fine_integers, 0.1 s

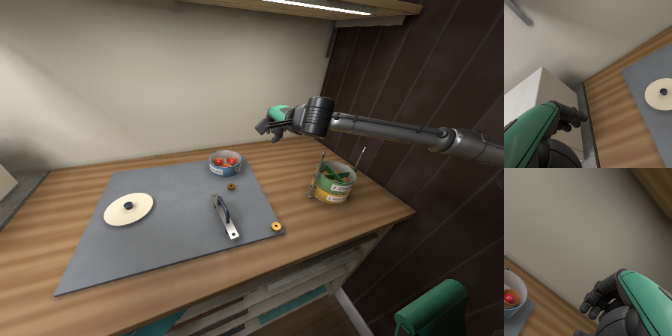R 593 -289 225, 47 -12 -87, 88 -3 48, 21, tips 15 29 125, 21 65 125, 4 65 126, -13 65 122, -27 52 110. L 418 331 314, 0 0 -100, -98 -17 0, 96, tips 15 12 123, 21 -106 124, 4 -106 125, -13 -107 122, -28 -104 102. Base. Camera 149 -34 463, 74 -32 -59, -36 -93 5
59263,-28860,22487,19628,18385,3748,2075,1466,2888,12455,2076,6464,12527,409,6464,12556,-1266,6543,12180,-2705,5214,10955,41818,33095,31415,-24040,20162,23,9600,1513,1200,12309,2106,-10570,12422,401,-10625,12528,-1250,-10686,12156,-2812,-10445,10217,0,0,0

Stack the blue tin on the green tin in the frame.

63043,-23248,19783,20883,16380,3280,2104,1464,2833,12446,2067,6508,12501,408,6458,12558,-1267,6538,12183,-2702,5308,10961,41819,33120,31331,-24044,20202,19,9600,1513,1200,12309,2106,-10570,12422,401,-10625,12528,-1250,-10686,12156,-2812,-10445,10217,-7,-5,-3
